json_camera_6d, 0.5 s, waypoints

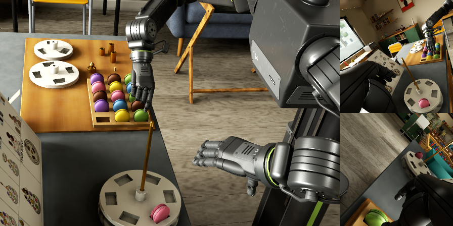R -74 -30 1291, -17 81 56, 24 58 -78, 29, tips 12 11 105, 12 68 105, 6 36 62, -8 34 56, -18 33 50. L 100 100 772, -17 55 82, 74 62 -26, 81, tips 13 10 103, 18 -89 104, 3 -90 105, -11 -90 102, -24 -88 86. Base. Camera 804, 14 -81 -57
{"right": {"position": [-0.074, -0.030, 1.291], "rotation": [0.957, -0.004, 0.289, 0.237, 0.584, -0.776], "gripper": 0.029, "thumb": [0.012, 0.011, 0.105], "index": [0.012, 0.068, 0.105], "middle": [0.006, 0.036, 0.062], "ring": [-0.008, 0.034, 0.056], "little": [-0.018, 0.033, 0.050]}, "left": {"position": [0.100, 0.100, 0.772], "rotation": [0.652, -0.562, 0.509, 0.739, 0.622, -0.260], "gripper": 0.081, "thumb": [0.013, 0.010, 0.103], "index": [0.018, -0.089, 0.104], "middle": [0.003, -0.090, 0.105], "ring": [-0.011, -0.090, 0.102], "little": [-0.024, -0.088, 0.086]}, "base": [0.000, 0.000, 0.000]}

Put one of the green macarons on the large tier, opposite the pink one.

{"right": {"position": [-0.077, -0.030, 1.302], "rotation": [0.966, -0.005, 0.258, 0.211, 0.590, -0.780], "gripper": 0.029, "thumb": [0.012, 0.010, 0.105], "index": [0.012, 0.068, 0.105], "middle": [0.006, 0.036, 0.062], "ring": [-0.008, 0.034, 0.056], "little": [-0.018, 0.033, 0.050]}, "left": {"position": [0.100, 0.100, 0.772], "rotation": [0.652, -0.562, 0.509, 0.739, 0.621, -0.260], "gripper": 0.081, "thumb": [0.013, 0.010, 0.103], "index": [0.018, -0.089, 0.104], "middle": [0.003, -0.090, 0.105], "ring": [-0.011, -0.090, 0.102], "little": [-0.024, -0.088, 0.086]}, "base": [0.000, 0.000, 0.000]}
